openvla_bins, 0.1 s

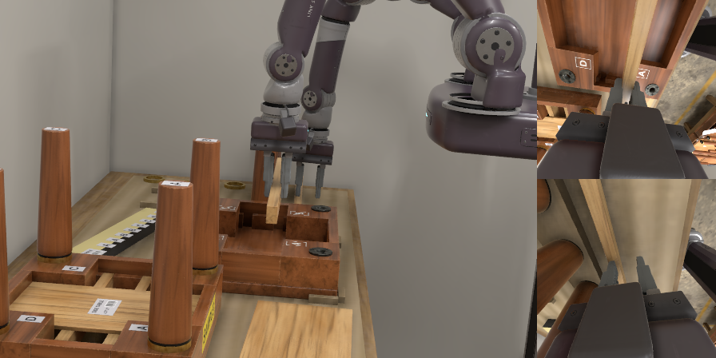R 94 29 2115, -10 97 23, 99 10 -3, 36. L 14 18 1567, -5 96 27, 100 7 -5, 17. Base. Camera 1391, 6 -97 -22

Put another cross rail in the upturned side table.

128 124 128 128 128 128 96 128 128 128 128 128 128 0 128 128 128
